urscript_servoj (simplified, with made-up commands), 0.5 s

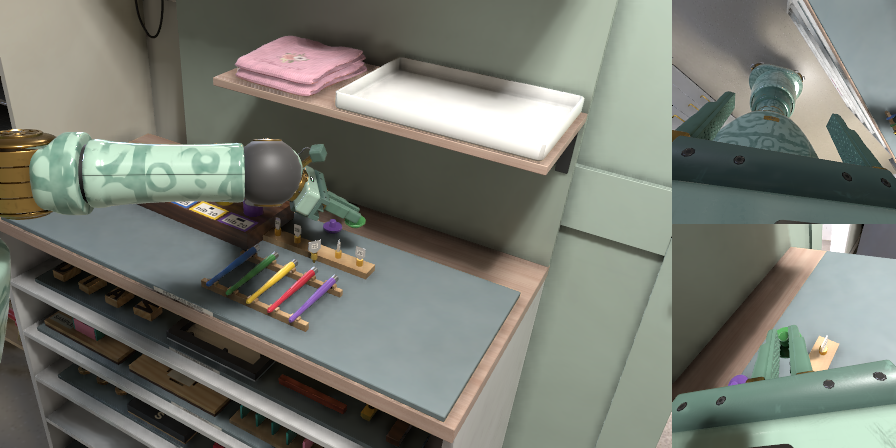R joints 83 94 -100 102 58 -102 -33, 339 -724 972, 1 -86 -51, -100 -1 -1, 12. L joints 132 13 -87 100 164 -116 128, 349 -2 1213, 0 0 -100, 0 -100 0, 110. Torso joints 324. Base. Camera -735 -529 1609, 84 -13 -52, -12 -99 5
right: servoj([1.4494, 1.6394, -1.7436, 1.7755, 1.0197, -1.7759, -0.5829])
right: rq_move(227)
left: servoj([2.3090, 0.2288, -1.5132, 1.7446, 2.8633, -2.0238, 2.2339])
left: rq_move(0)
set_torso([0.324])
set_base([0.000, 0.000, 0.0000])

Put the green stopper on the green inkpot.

right: servoj([1.5323, 1.4126, -1.7521, 1.8891, 1.2573, -2.1630, -0.3223])
right: rq_move(255)
left: servoj([2.3040, 0.2301, -1.5134, 1.7480, 2.8579, -2.0205, 2.2333])
set_torso([0.326])
set_base([0.000, 0.000, 0.0005])
